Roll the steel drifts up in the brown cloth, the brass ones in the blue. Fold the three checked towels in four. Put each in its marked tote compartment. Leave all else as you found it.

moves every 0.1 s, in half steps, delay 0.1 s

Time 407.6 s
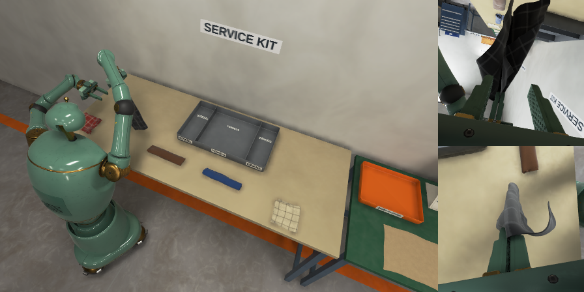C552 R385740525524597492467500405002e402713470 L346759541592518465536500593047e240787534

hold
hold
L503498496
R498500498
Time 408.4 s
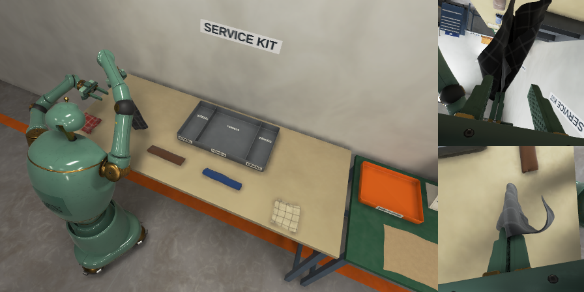C552 R385740525524597492467500405002e402713470 L347759541592518465536500593047e240787534

hold
hold
hold
hold
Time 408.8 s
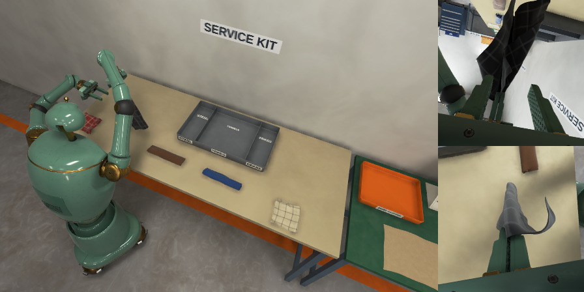C552 R385740525524597492467500405002e402713470 L347759541592518465536500593047e240787534

hold
hold
hold
hold
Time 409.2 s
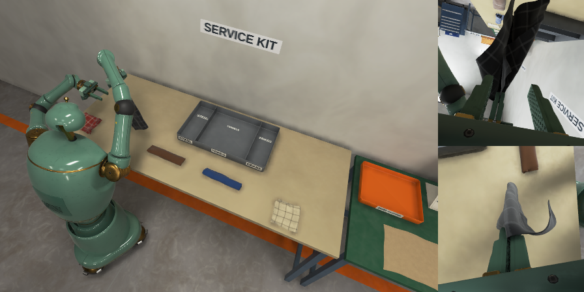C552 R385740525524597492467500405002e402713470 L347759541592518465536500593047e240787534

hold
hold
hold
hold
hold
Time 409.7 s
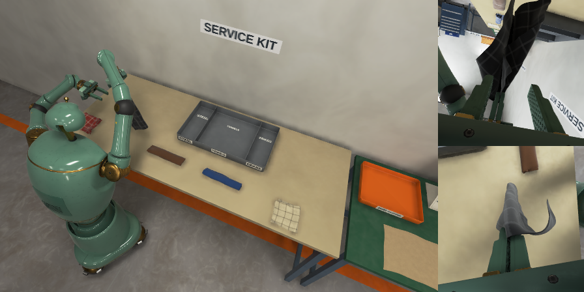C552 R385740525524597492467500405002e402713470 L347759541592518465536500593047e240787534

hold
hold
hold
hold
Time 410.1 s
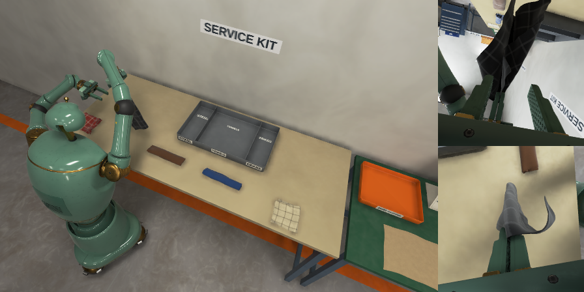C552 R385740525524597492467500405002e402713470 L347759541592518465536500593047e240787534

hold
hold
L522496491501506496497
L543494485499512494496
L553494482497516495500
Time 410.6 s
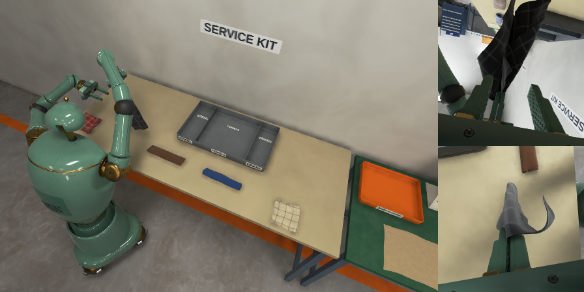C552 R385740525524597492467500405002e402713470 L348759540591516463538500593045e242787535

L551494482497516495500
L549492481499514494500e566518519
L548492481499514494500e569524513
L541498482e551516508
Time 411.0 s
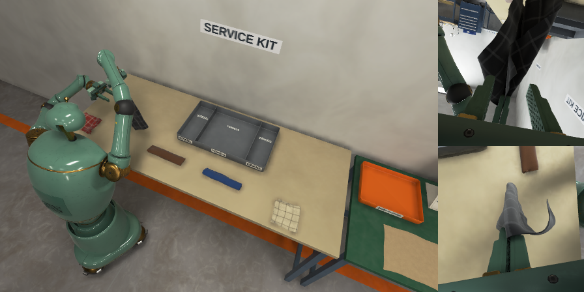C552 R385740525524597492467500405002e402713470 L360757537587512452548500588043e256790540

L531500485
L525502484
L525502482
L527502482498500500500
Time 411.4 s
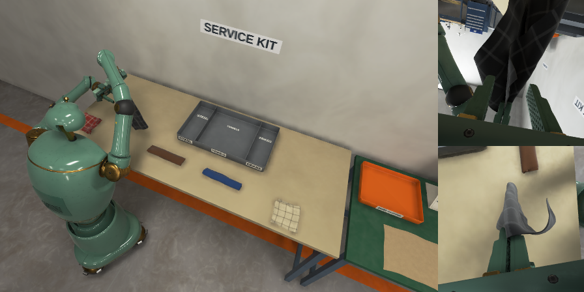C552 R385740525524597492467500405002e402713470 L367757533585511449552500586043e264792541

L527502484
L525502484
L523502483
L514500488
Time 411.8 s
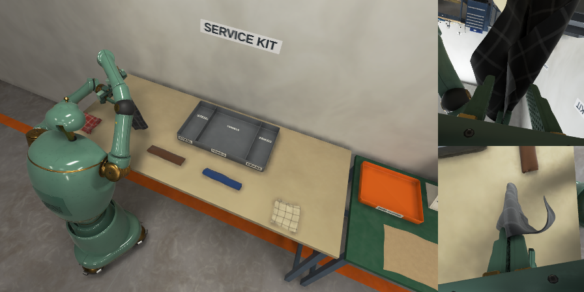C552 R385740525524597492467500405002e402713470 L373758530585510449552500586043e269793542

hold
hold
hold
hold
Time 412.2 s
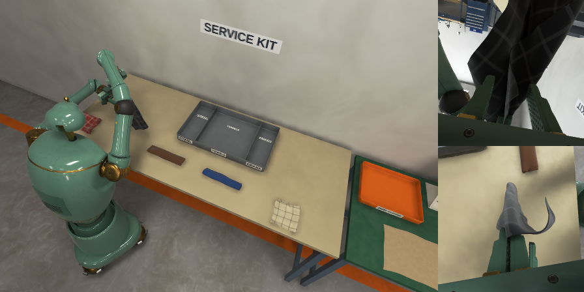C552 R385740525524597492467500405002e402713470 L375758529585510449552500586043e270793542

hold
hold
hold
L500500498500500500492
L500502498500500500487
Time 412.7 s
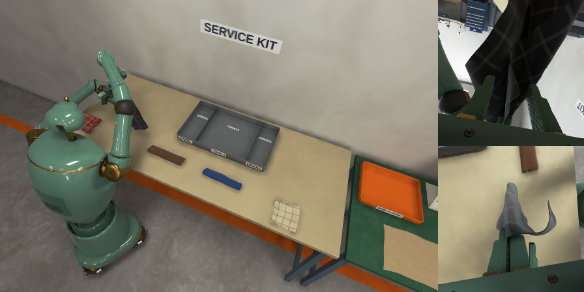C552 R385740525524597492467500405002e402713470 L375758529585510449552500586043e270793542

L502502498
hold
L500500498
L498500498502500500484
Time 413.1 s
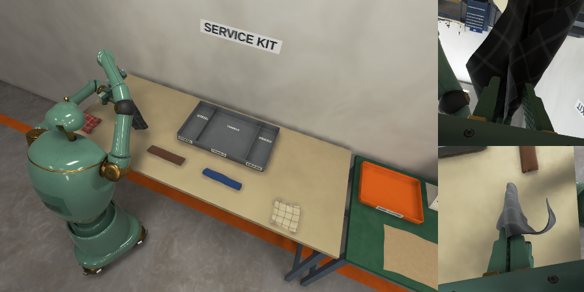C552 R385740525524597492467500405002e402713470 L376759529585510449552500586030e270793542

hold
L500498498500500500500
L500498498500500500485
hold
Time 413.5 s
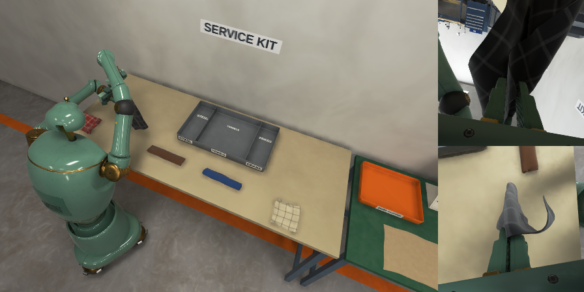C552 R385740525524597492467500405002e402713470 L375759528585511449552500586014e270793542

hold
hold
hold
hold
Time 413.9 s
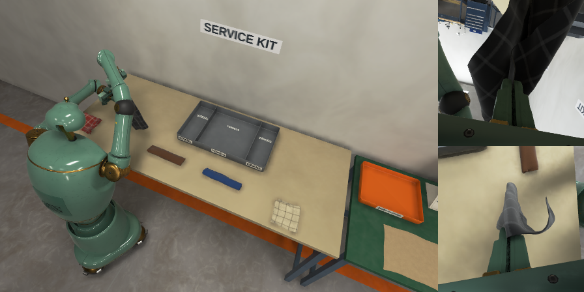C552 R385740525524597492467500405002e402713470 L375759528585511449552500586002e270793542

hold
hold
hold
hold
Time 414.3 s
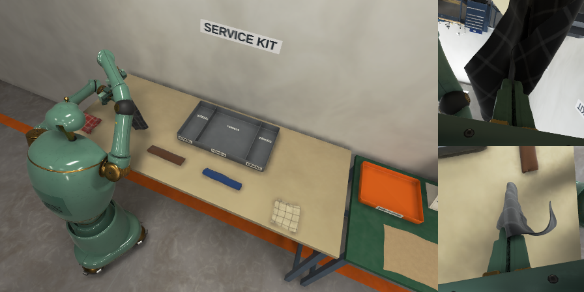C552 R385740525524597492467500405002e402713470 L375759528585511449552500586002e270793542

R500496498500500500526
R500492498500498500530 L498498500
R507474493500488500500 L487496504
R514456486500478500504 L474494510
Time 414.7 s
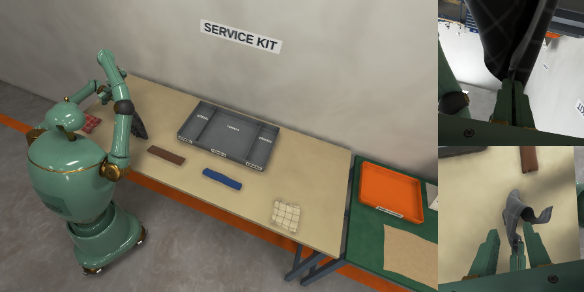C552 R385739525524597492469500405032e402713470 L375759529585511449552500586002e270793542

R519446483500474500500 L466492511
R521452485500472500500 L468490511
R520476487502470500500 L479488507503498505500
R520498489504468503500 L489484504507496509500
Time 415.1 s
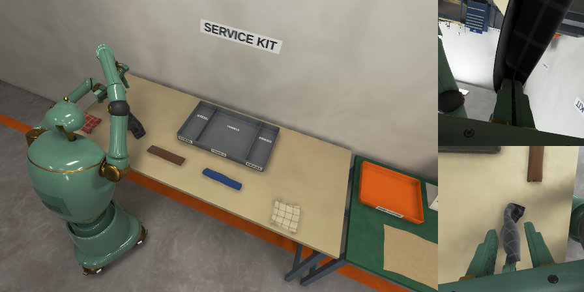C552 R389729522525597497489500401036e398708464 L368757531585511449551500586002e266793541

R522510487505468507500 L494482501508496513500
R520510487505466507500 L492482501510494514500
R520510487505466507500 L492482501510494512500
R518510487505468507500 L490482500510496512500
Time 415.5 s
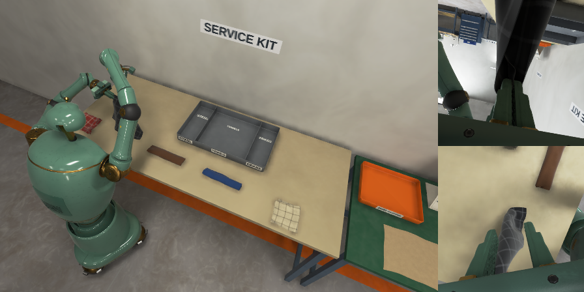C552 R394731520521598507515504401036e412709460 L367754532586522454548499588002e263785542

R520510487505468507500 L492482501508496513500
R518512487503466507503 L492480501508494513500
R518510487503466507500 L491482503510494512500
R518510487505468507500 L489482502510496512500
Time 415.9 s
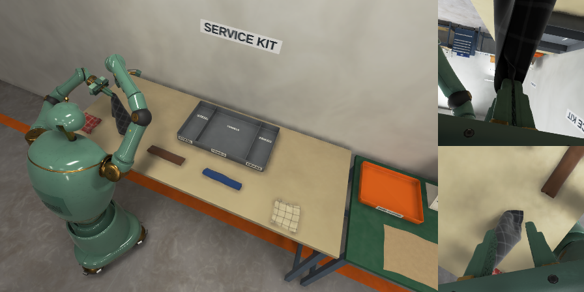C552 R398734517513598515539509408039e424712456 L365750532585533458545497589002e262777543

R518510487505468507500e551528488 L490482500508496511500
R521510485505466507500 L492482501508494511500
R519510485503466507500 L492482501510494512500
R519510485503468505500 L490480500510496514500
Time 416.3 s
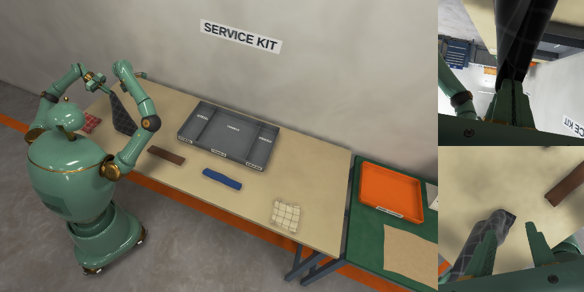C552 R403736514504598521560515421039e435718453 L363746533583543464542495590002e262769543

R518510487505468505500 L490482500510496514500
R516512486505466507500 L492482501508494511500
R511514492507468507500 L494484501506496511500
R507516497511468506503 L496488501504498511500
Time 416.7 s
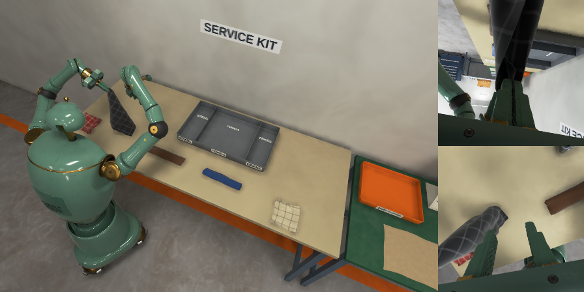C552 R406739512494597525577520439039e443724449 L361743533579553470540493591002e262760542

R504520501513468506500 L498490500502498512500
R504520501513468506500 L498490498502498512500
R506520499513468506500 L498488498504498511500
R504518499513468506500 L496490499504498511500
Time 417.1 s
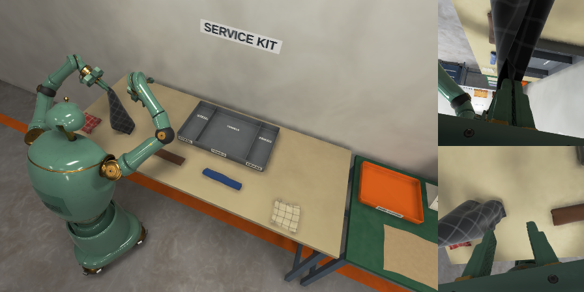C552 R408743512484593532588529462042e450731447 L361741533574561472539495592002e265754541

R504518499513468506500 L496490499502498512500
R504520499513468506500 L496488499502498512500
R505520497513468506500 L498490500502498511500
R505518497511470506500 L498490500502498511500
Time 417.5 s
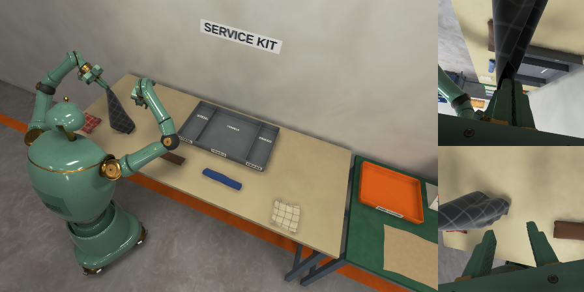C552 R409748512471589535593535487042e456739444 L360738534569568474539496592002e267748539

R502510498508482503500
L498496498502498502500
R498498500500498500500
hold
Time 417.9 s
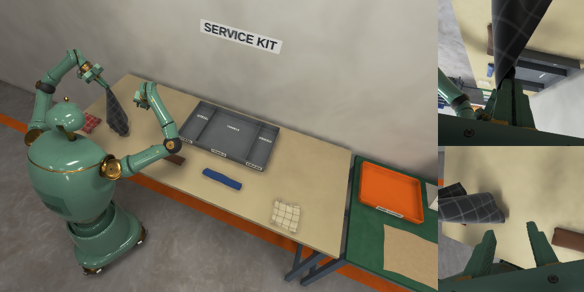C552 R409750512466587536593537499042e459744442 L360737534566571475538497592002e269745538

hold
hold
hold
hold
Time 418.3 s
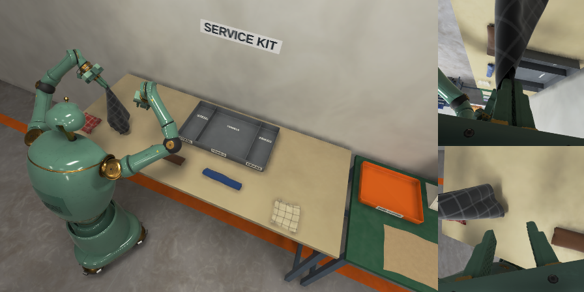C552 R409750512466587536593537500042e459744443 L360738534566571475538497593002e268745538

R500500498500498500500
R500508498506488503500 L498496500501500504500
R502516498511474506500 L496490499503498509500
R507520497513468506500 L498488498502498512500
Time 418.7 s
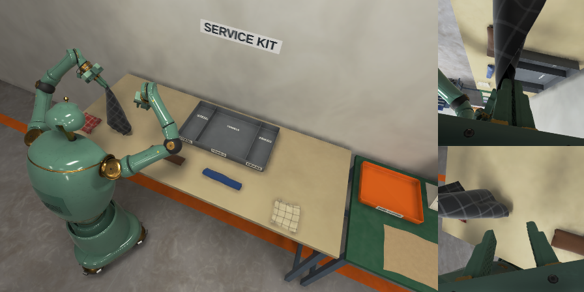C552 R409751512462585536592538507042e459745442 L360737534565572476538497593002e269744538

R505518495513468506500 L498488498502498512500
R505518497513468506500 L496490499502498511500
R505518497513468506500 L496490499502498511500e525486496
R505520497513468506500 L497488495504498513500e546506505
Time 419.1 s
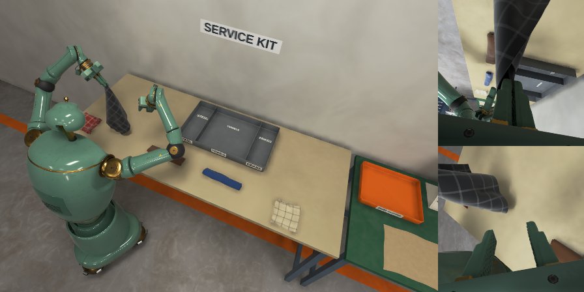C552 R411755511450580533586540533042e463752440 L359735534559578478537499593002e272739536

R505520497513470506500 L498490500502498511500e553520510
R498522502519476509500e511530483 L500494502501498506500e537518508
R489524508526482514500
R483522507530486517500
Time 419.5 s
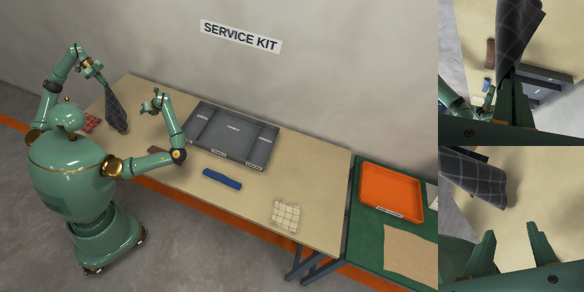C552 R411760512439573532574538555042e465758438 L359733534554582479536500593002e280741537

R485526508528488517500
R486526510527490519500
R485526508529488519500
R485524506530486517500
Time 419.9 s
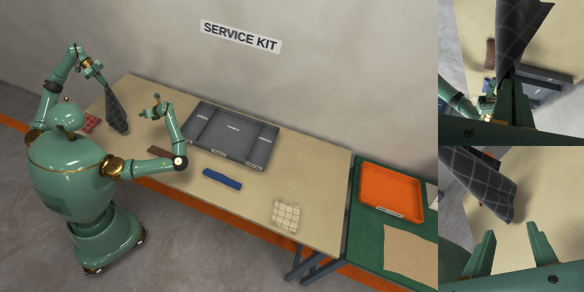C552 R407766514428556540564533569042e467766432 L359734534554582479536500593002e281741537

R487524506530488517500
R487524508527488519500
R485524506527488519500
R487524506530488517500
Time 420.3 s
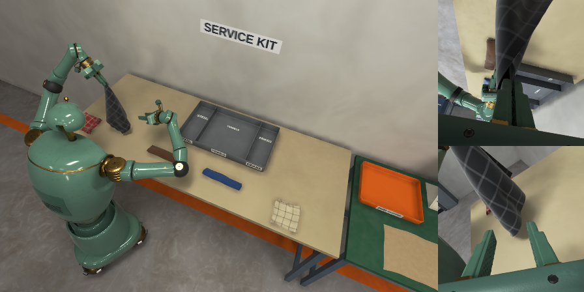C552 R404771516417537542553524582042e468774427 L359733534554582479536500593002e281741537

R487524506530488517500
R487524506528488517500
R487524506528488517500
R487526504530488517500e496530510
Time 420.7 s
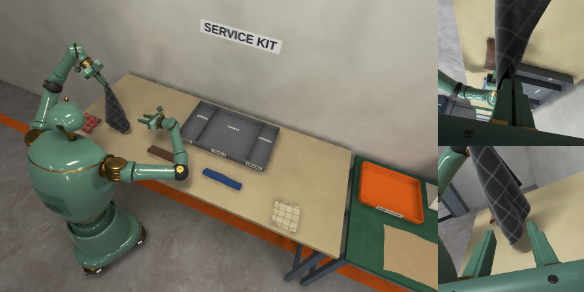C552 R402777517410518540542511590042e467781427 L359733534554582479536500593002e281741537

R488524502528488515500e496528512
R492514501517494509500e496520510
Re497510504
hold
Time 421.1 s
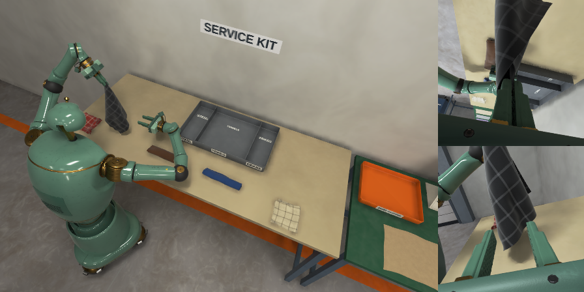C552 R400781518407504536536500593042e467787428 L359733534554582479536500593002e281741537

hold
hold
hold
hold
